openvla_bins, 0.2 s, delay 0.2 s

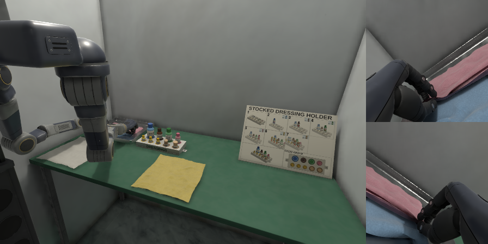R -329 58 1243, 18 53 83, 27 -84 47, 0, tips 16 32 124, 23 45 124, 6 45 125, -10 43 56, -22 42 51. L -527 28 1306, 18 53 83, -28 83 -48, 0, tips 16 -32 124, 24 -46 124, 6 -48 124, -10 -43 56, -22 -42 51. Base. Camera 541, 3 -93 -36

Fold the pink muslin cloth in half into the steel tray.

128 128 129 128 128 128 0 128 128 128 128 128 128 128 128 128 128 128 128 128 128 128 127 127 128 129 128 128 0 128 128 128 128 128 128 128 128 128 128 128 128 128 128 128 128 128 128
